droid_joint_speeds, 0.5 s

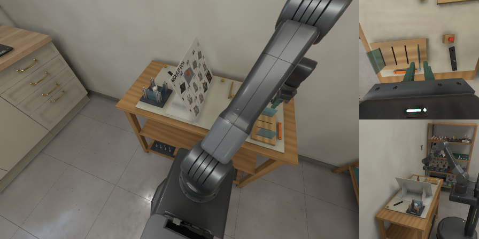R joints 21 49 77 0 54 -111, 555 -259 124, 0 0 -100, 100 0 0, 22. Torso joints 498. Base. Camera -101 24 728, 53 20 -82, 35 -94 0

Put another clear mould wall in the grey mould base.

[0.00, 0.07, 0.02, 0.00, -0.09, 0.00, 0.80, 0.000, 0.000, 0.000, 0.000]
